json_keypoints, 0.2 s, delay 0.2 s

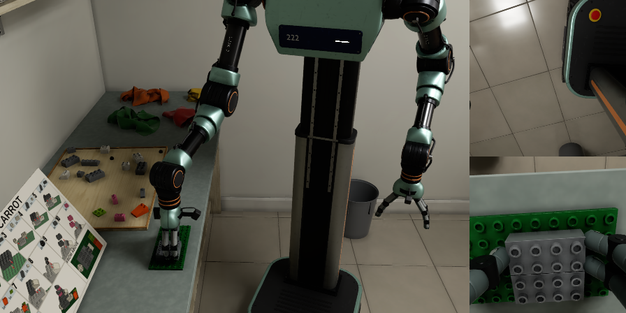R 501 -293 829, 2 1 -100, 94 34 2, 59, tips 0 -39 145, 12 37 146, -12 37 146. L 66 302 787, 0 0 -100, 0 -100 0, 126, tips 0 75 145, 12 -74 147, -12 -74 147. Base. Camera 1361 258 1681, -81 -34 -49, -38 93 -2
{"right": {"points": [498.6, -294.3, 949.2, 463.9, -306.6, 828.3, 538.1, -279.9, 830.1], "thumb": [0.0, -39.3, 144.9], "index": [11.5, 36.5, 146.0], "middle": [-11.5, 36.7, 146.0]}, "left": {"points": [66.2, 301.8, 907.1, 65.4, 228.6, 787.2, 65.9, 374.7, 787.0], "thumb": [0.0, 75.1, 145.4], "index": [11.5, -74.1, 146.5], "middle": [-11.5, -74.1, 146.5]}, "base": [0.0, 0.0, 0.000]}

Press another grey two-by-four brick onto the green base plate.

{"right": {"points": [498.7, -294.1, 948.3, 458.3, -308.2, 827.5, 542.8, -277.9, 829.1], "thumb": [0.0, -45.4, 144.9], "index": [11.5, 43.2, 146.0], "middle": [-11.5, 43.3, 146.0]}, "left": {"points": [66.2, 301.7, 906.9, 65.5, 228.5, 787.0, 66.0, 374.6, 786.8]}, "base": [-0.1, 0.0, 0.000]}
